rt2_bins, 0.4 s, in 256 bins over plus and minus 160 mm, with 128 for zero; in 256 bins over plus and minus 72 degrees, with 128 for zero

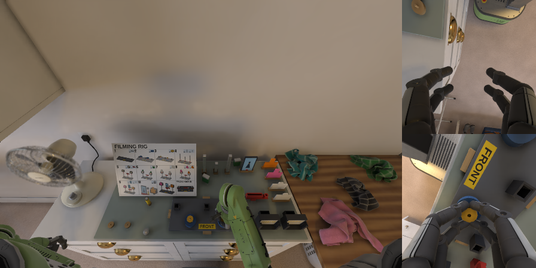R 349 -109 53, 0 0 -100, 87 49 0, 0, tips 19 -7 146, 18 8 146, -18 7 146, -18 -6 146. L 196 549 104, 0 0 -100, -99 -16 0, 59, tips 18 38 146, 18 -37 147, -18 -37 147, -18 37 147. Base. Camera 114 1 837, 72 0 -70, 0 -100 0

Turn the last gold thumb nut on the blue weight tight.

0 128 128 128 128 128 54 226 128 121 129 128 134 129 128 135 129 128 121 129 128 128 128 128 128 128 137 128 128 128 128 128 128 128 128 128 128 128 128 128 128 128
